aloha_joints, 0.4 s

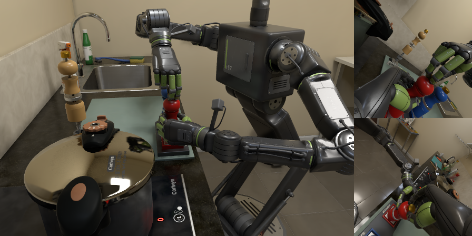R joints 101 13 -82 91 101 -64 -1, 426 110 196, 1 -3 -100, 16 99 -3, 15, tips 15 32 123, 24 62 125, 5 61 125, -10 40 58, -22 40 53. L joints 24 59 -35 109 141 -34 7, 430 117 128, -26 -96 -8, -97 26 -1, 27, tips 15 -25 124, 20 -66 126, 4 -67 125, -14 -71 122, -28 -65 109. Torso joints 430. Base. Camera 747 791 487, -40 -80 -44, -89 45 0
[0.425, 1.022, -0.619, 1.908, 2.453, -0.590, 0.116, 0.28, 0.015, -0.025, 0.124, 0.020, -0.066, 0.126, 0.004, -0.067, 0.125, -0.014, -0.071, 0.122, -0.028, -0.065, 0.109, 1.767, 0.225, -1.440, 1.580, 1.769, -1.123, -0.026, 0.16, 0.015, 0.032, 0.123, 0.024, 0.062, 0.125, 0.005, 0.061, 0.125, -0.010, 0.040, 0.058, -0.022, 0.040, 0.053, 0.430, 0.000, 0.000, 0.000]

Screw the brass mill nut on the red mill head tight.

[0.427, 1.025, -0.623, 1.911, 2.454, -0.591, 0.126, 0.12, 0.017, -0.055, 0.114, 0.020, -0.047, 0.119, 0.004, -0.055, 0.121, -0.013, -0.066, 0.121, -0.031, -0.063, 0.109, 1.990, 0.176, -1.634, 1.761, 1.426, -1.165, 1.037, 0.00, 0.016, 0.045, 0.120, 0.023, 0.053, 0.122, 0.006, 0.055, 0.122, -0.010, 0.041, 0.057, -0.022, 0.042, 0.051, 0.429, 0.000, 0.000, 0.000]
